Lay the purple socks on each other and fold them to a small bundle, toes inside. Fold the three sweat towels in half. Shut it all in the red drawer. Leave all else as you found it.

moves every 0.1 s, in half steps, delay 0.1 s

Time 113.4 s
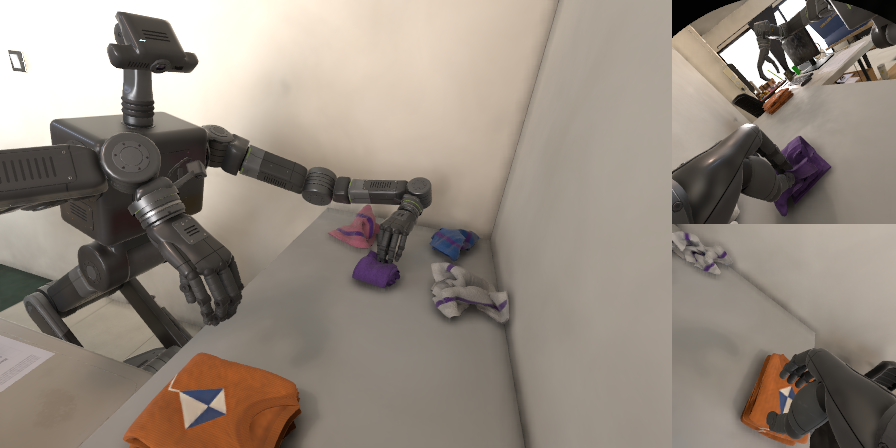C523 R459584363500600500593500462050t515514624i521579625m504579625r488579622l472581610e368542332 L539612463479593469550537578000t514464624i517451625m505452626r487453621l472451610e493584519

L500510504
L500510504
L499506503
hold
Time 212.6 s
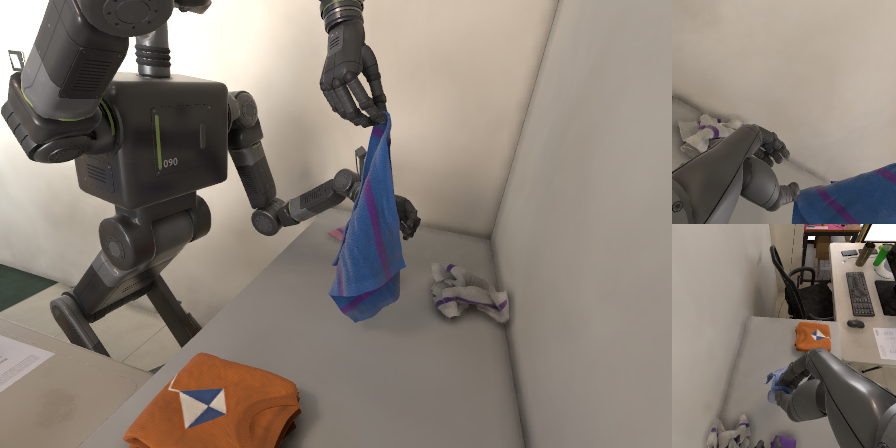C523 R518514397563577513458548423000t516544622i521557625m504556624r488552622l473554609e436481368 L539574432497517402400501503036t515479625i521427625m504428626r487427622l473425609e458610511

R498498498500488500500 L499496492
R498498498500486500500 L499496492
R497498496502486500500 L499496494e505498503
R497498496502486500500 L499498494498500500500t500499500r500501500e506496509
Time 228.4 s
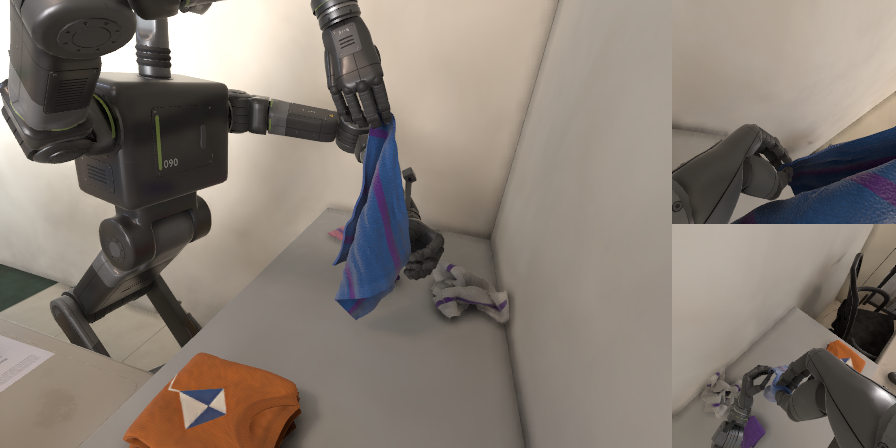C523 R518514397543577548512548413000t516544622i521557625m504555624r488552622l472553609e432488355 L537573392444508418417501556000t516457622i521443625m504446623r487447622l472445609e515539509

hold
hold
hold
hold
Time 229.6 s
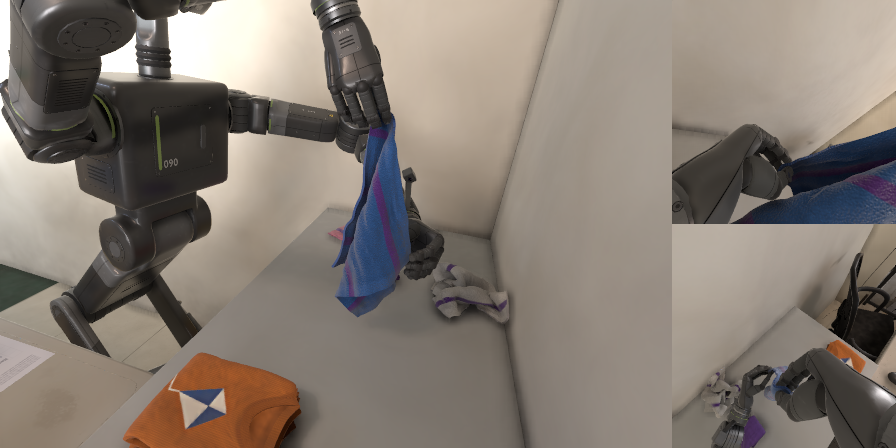C523 R518514397543577548512548413000t516544622i521557625m504555624r488552622l472553609e432488355 L537573392444508418417501556000t516457622i521442625m504446623r487447622l472445609e515539509

hold
hold
hold
hold
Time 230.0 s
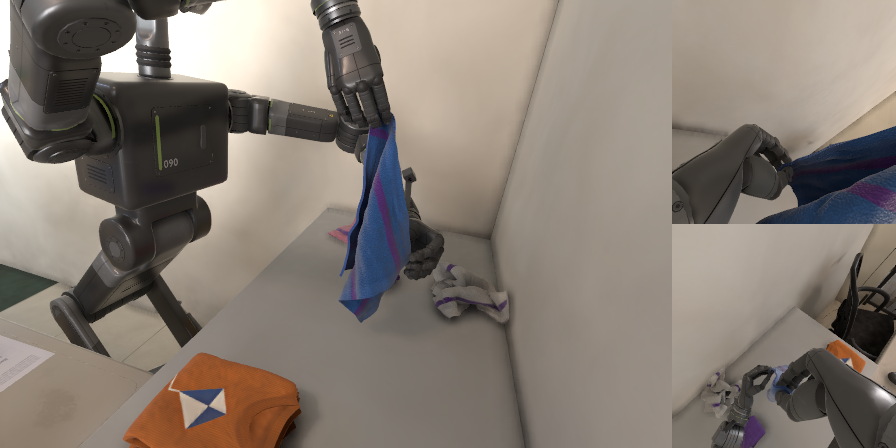C523 R518514397543577548512548413000t516544622i521557625m504555624r488552622l472553609e432488355 L537573392444508418417501556000t516457622i521442625m504446623r487447622l472445609e515539509

hold
hold
hold
hold
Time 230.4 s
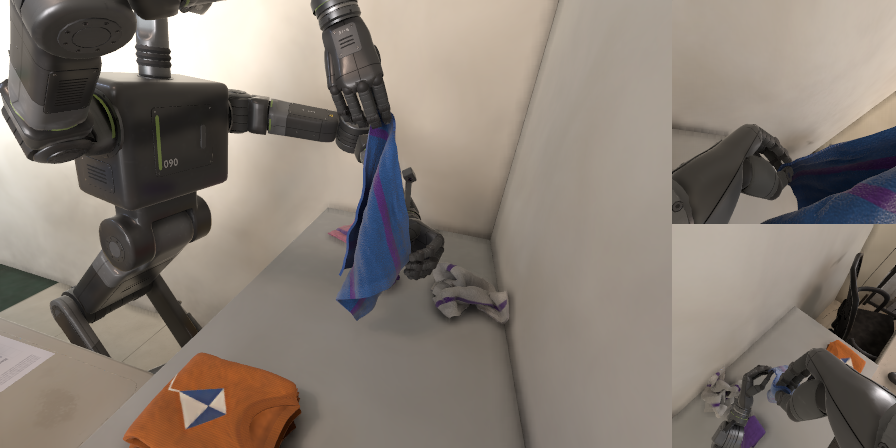C523 R518514397543577548512548413000t516544622i521557625m504555624r488552622l472553609e432488355 L537573392444508418417501556000t516457622i521442625m504446623r487447622l472445609e515539509

hold
hold
hold
hold
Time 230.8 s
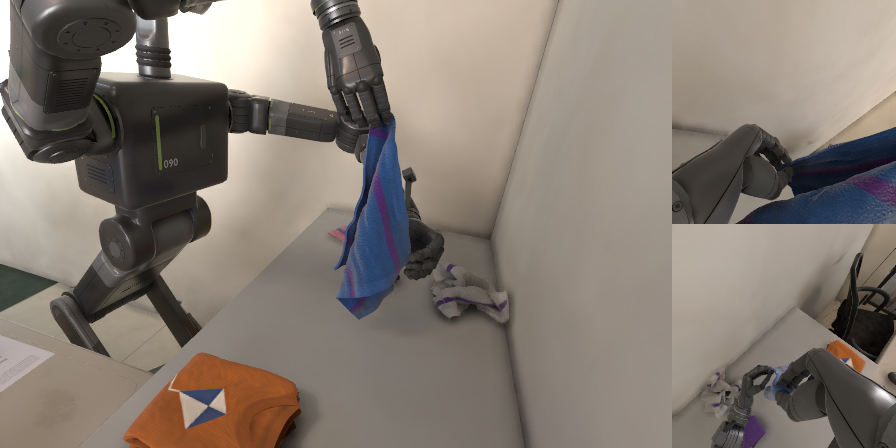C523 R518514397543577548512548413000t516544622i521557625m504555624r488552622l472553609e432488355 L537573392444508418417501556000t516457622i521442625m504446623r487447622l472445609e515539509

hold
hold
hold
hold
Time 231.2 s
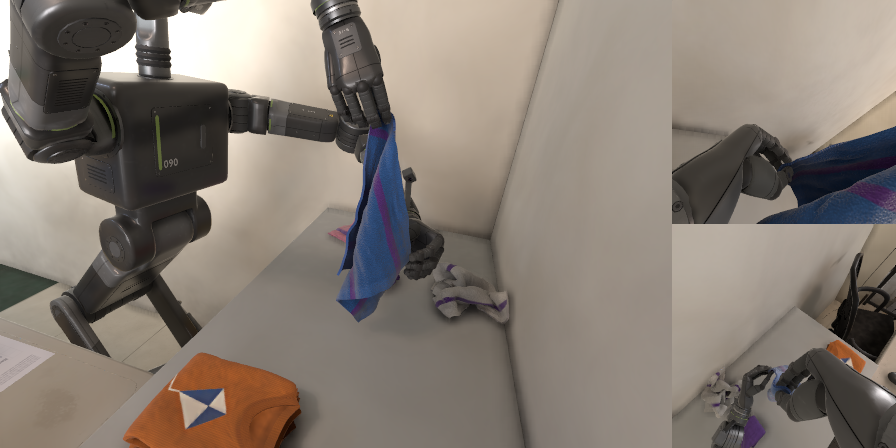C523 R518514397543577548512548413000t516544622i521557625m504555624r488552622l472553609e432488355 L537573392444508418417501556000t516457622i521442625m504446623r487447622l472445609e515539509

hold
hold
hold
hold
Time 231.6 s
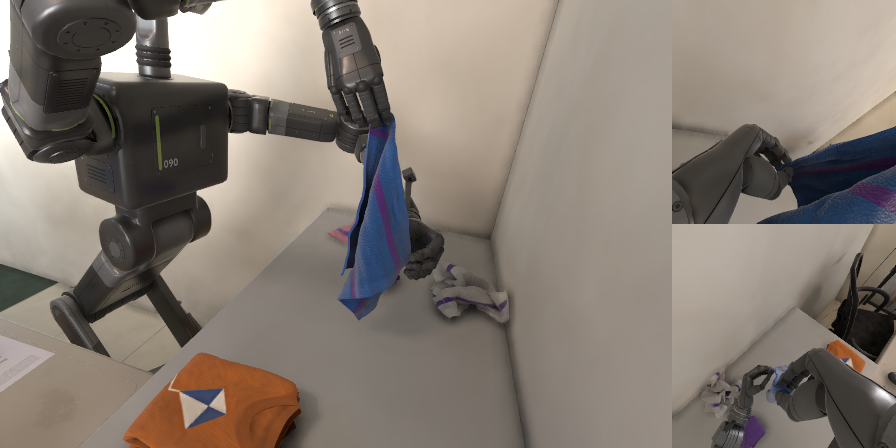C523 R518514397543577548512548413000t516544622i521557625m504555624r488552622l472553609e432488355 L537573392444508418417501556000t516457622i521442625m504446623r487447622l472445609e515539509

hold
hold
hold
hold
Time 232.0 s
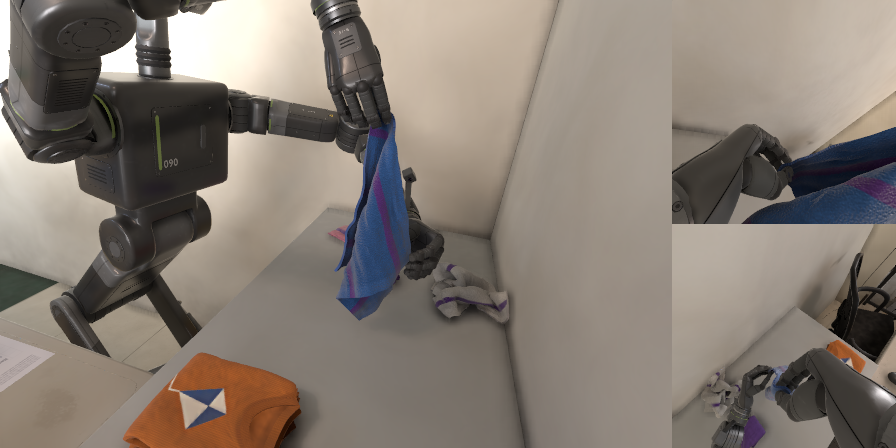C523 R518514397543577548512548413000t516544622i521557625m504555624r488552622l472553609e432488355 L537573392444508418417501556000t516457622i521442625m504446623r487447622l472445609e515539509

hold
hold
hold
hold
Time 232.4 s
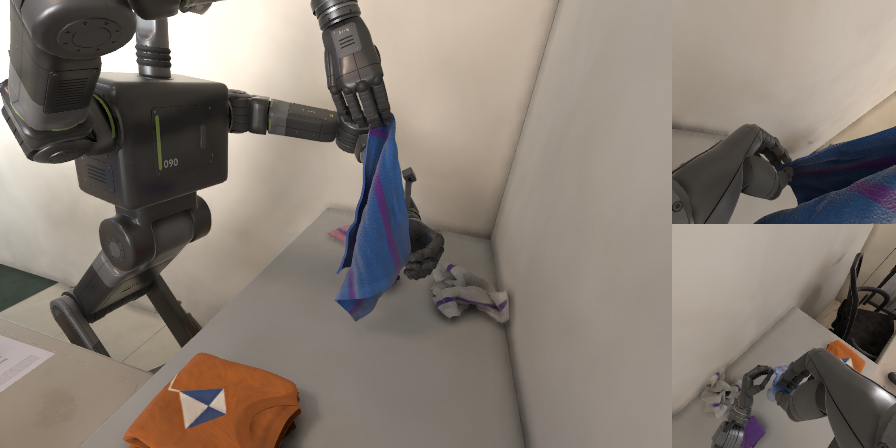C523 R518514397543577548512548413000t516544622i521557625m504555624r488552622l472553609e432488355 L537573392444508418417501556000t516457622i521442625m504446623r487447622l472445609e515539509

hold
hold
hold
hold
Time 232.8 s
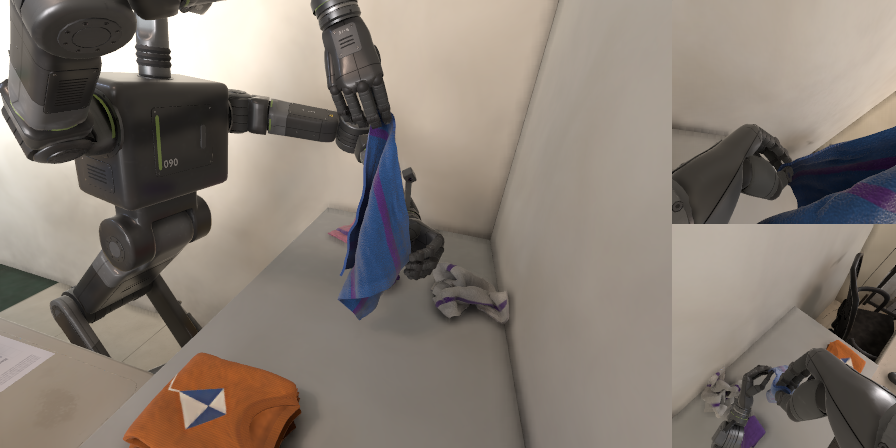C523 R518514397543577548512548413000t516544622i521557625m504555624r488552622l472553609e432488355 L537573392444508418417501556000t516457622i521442625m504446623r487447622l472445609e515539509

hold
hold
hold
hold
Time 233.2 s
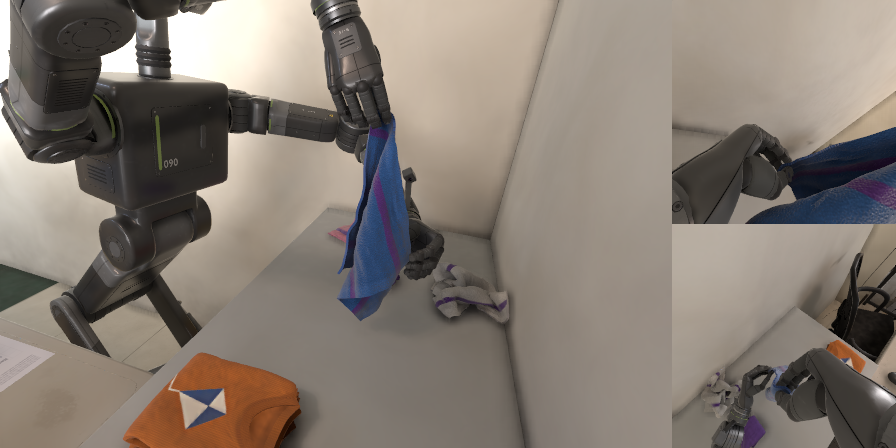C523 R518514397543577548512548413000t516544622i521557625m504555624r488552622l472553609e432488355 L537573392444508418417501556000t516457622i521442625m504446623r487447622l472445609e515539509

hold
hold
hold
hold
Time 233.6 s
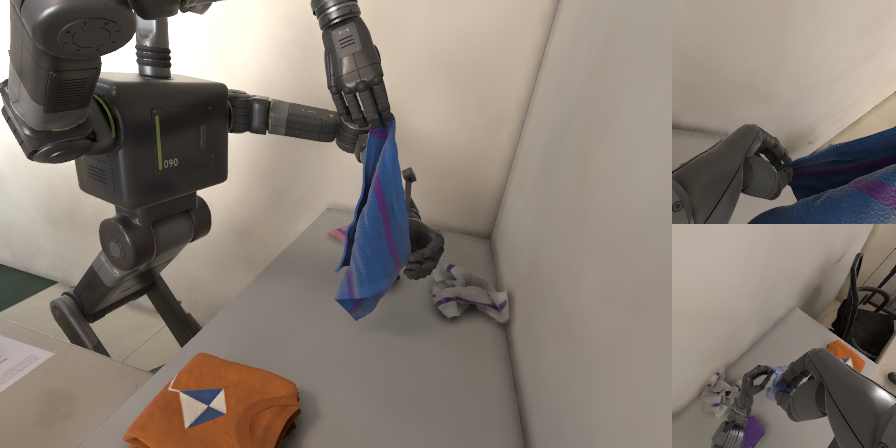C523 R518514397543577548512548413000t516544622i521557625m504555624r488552622l472553609e432488355 L537573392444508418417501556000t516457622i521442625m504446623r487447622l472445609e515539509

hold
hold
hold
hold
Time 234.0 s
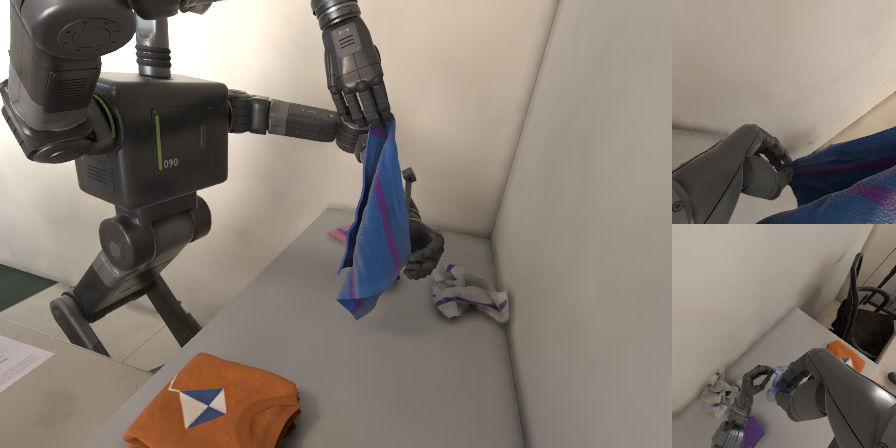C523 R518514397543577548512548413000t516544622i521557625m504555624r488552622l472553609e432488355 L537573392444508418417501556000t516457622i521442625m504446623r487447622l472445609e515539509

hold
hold
hold
hold
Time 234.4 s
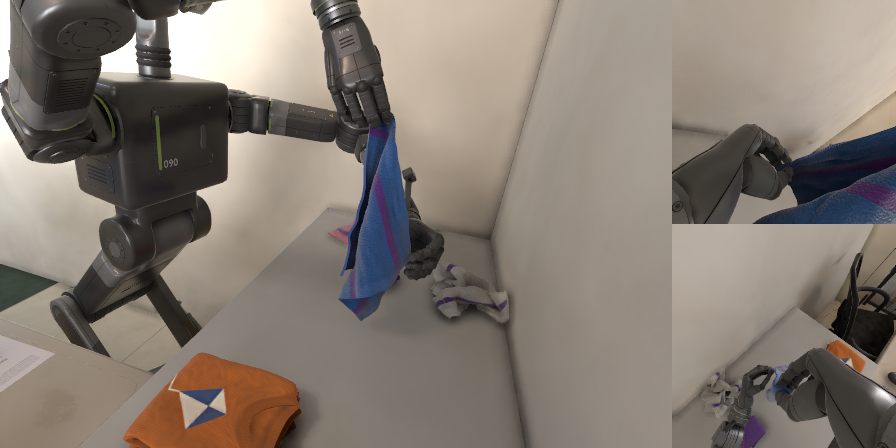C523 R518514397543577548512548413000t516544622i521557625m504555624r488552622l472553609e432488355 L537573392444508418417501556000t516457622i521442625m504446623r487447622l472445609e515539509

hold
hold
hold
hold
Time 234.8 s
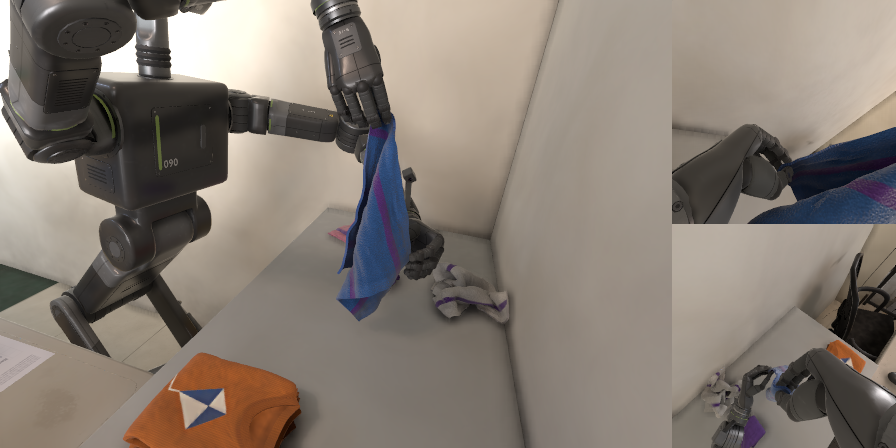C523 R518514397543577548512548413000t516544622i521557625m504555624r488552622l472553609e432488355 L537573392444508418417501556000t516457622i521442625m504446623r487447622l472445609e515539509

hold
hold
hold
hold
hold
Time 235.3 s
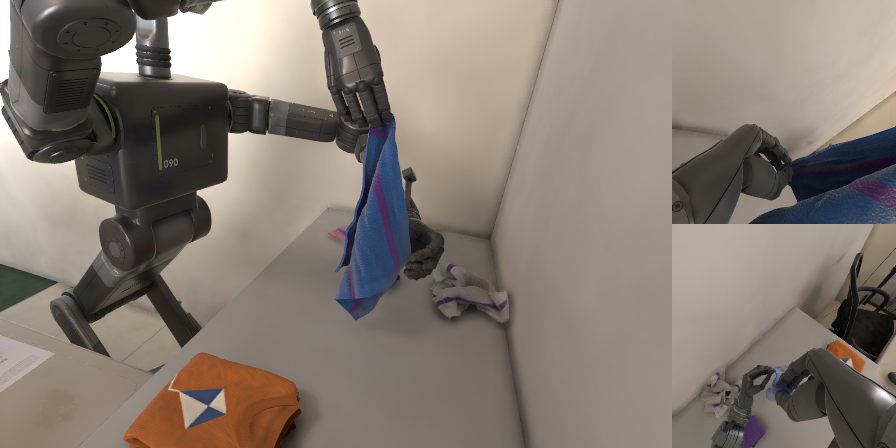C523 R518514397543577548512548413000t516544622i521557625m504555624r488552622l472553609e432488355 L537573392444508418417501556000t516457622i521442625m504446623r487447622l472445609e515539509

hold
hold
L498496500
R495496495498496498500 L499492504502500498500
